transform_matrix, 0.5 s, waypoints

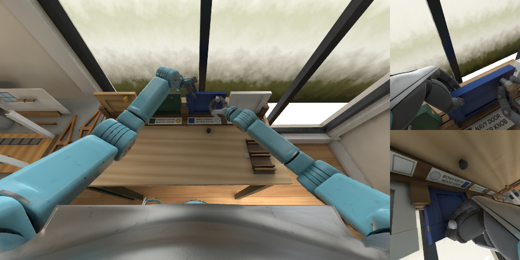R 613 -118 163, 100 1 0, 0 77 -64, 19, tips 14 29 125, 24 63 125, 7 63 125. L 648 4 171, 0 -42 -91, -100 -1 0, 13, tips 15 -32 124, 25 -60 125, 7 -60 125. Base. Head 0 56. Camera 114 0 631, 56 0 -83, 0 -100 0
right matrix: 0.003 -0.004 1.000 0.613 -0.636 0.772 0.005 -0.118 -0.772 -0.636 0.000 0.163; gripper: 0.019; thumb: 0.014 0.029 0.125; index: 0.024 0.063 0.125; middle: 0.007 0.063 0.125
left matrix: 0.010 -1.000 0.002 0.648 -0.906 -0.010 -0.424 0.004 0.424 0.002 -0.906 0.171; gripper: 0.013; thumb: 0.015 -0.032 0.124; index: 0.025 -0.060 0.125; middle: 0.007 -0.060 0.125
base: 0.000 0.000 0.000
head: 0.000 0.978

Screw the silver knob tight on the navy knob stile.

right matrix: 0.010 -0.010 1.000 0.613 -0.892 0.452 0.013 -0.117 -0.452 -0.892 -0.004 0.161; gripper: 0.026; thumb: 0.014 0.026 0.125; index: 0.024 0.067 0.125; middle: 0.007 0.068 0.125
left matrix: 0.006 -1.000 0.008 0.648 -0.906 -0.009 -0.423 0.003 0.423 -0.005 -0.906 0.170; gripper: 0.000; thumb: 0.018 -0.059 0.112; index: 0.022 -0.046 0.120; middle: 0.005 -0.046 0.119
